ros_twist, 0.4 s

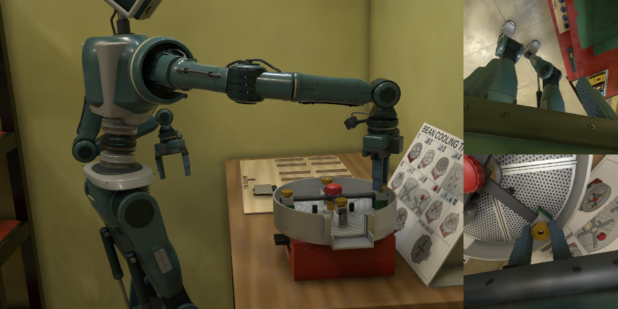R 351 -703 180, -1 1 -100, 92 39 -1, 25. L 227 156 37, 0 -24 -97, 44 -87 22, 110. Base. Camera -527 -1516 549, 50 83 -24, 85 -52 -5

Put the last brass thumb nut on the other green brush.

right_twist: {linear: {x: 0.000, y: 0.000, z: -0.003}, angular: {x: 0.00, y: 0.00, z: 0.00}}
right_gripper: {position: 0.014}
left_twist: {linear: {x: 0.000, y: 0.000, z: 0.000}, angular: {x: 0.00, y: 0.00, z: 0.00}}
left_gripper: {position: 0.110}
cmd_vel: {linear: {x: 0.000, y: 0.000}, angular: {z: 0.000}}
